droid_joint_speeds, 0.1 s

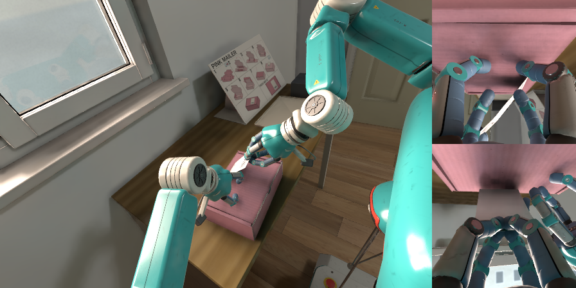R joints 126 35 -94 127 59 -76 71, 434 7 894, 73 19 -66, 29 79 55, 0, tips 0 -7 123, 6 0 123, 0 7 123, -6 0 122. L joints 67 47 -40 110 89 -78 -60, 466 78 833, 6 -57 -82, 65 65 -40, 40, tips 0 28 124, 29 0 124, 0 -26 123, -26 0 123. Torso joints 260. Base. Camera 205 341 1273, 57 -55 -61, -78 -59 -20

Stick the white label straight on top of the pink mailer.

[-0.01, -0.16, -0.17, 0.24, -0.36, -0.17, 0.52, 1.00, 0.000, 0.000, 0.000, 0.000, 0.000, 0.000, 0.000, 0.000, 0.000, 0.000, 0.000, 0.000, 0.45, -0.07, -0.14, -0.12, 0.08, -0.43, 0.28, 0.57, 0.000, 0.000, 0.000, -0.020, 0.000, 0.000, 0.000, 0.000, 0.000, 0.000, 0.000, 0.000, -0.001, 0.000, 0.000, 0.00]
